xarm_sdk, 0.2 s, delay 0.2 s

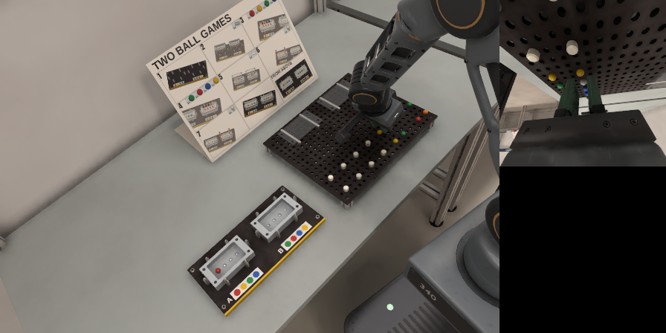R -42 -392 34, -37 -7 -93, 17 -99 0, 17. Base. Camera 459 50 751, -19 -59 -78, -83 52 -19
arm.set_servo_cartesian([-42.4, -392.0, 33.7, 179.9, 22.2, 9.8])
arm.set_gripper_position(157)
base.move(0.0, 0.0, 0.0)

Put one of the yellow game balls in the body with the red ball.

arm.set_servo_cartesian([-42.6, -392.4, 19.6, 179.8, 22.2, 9.8])
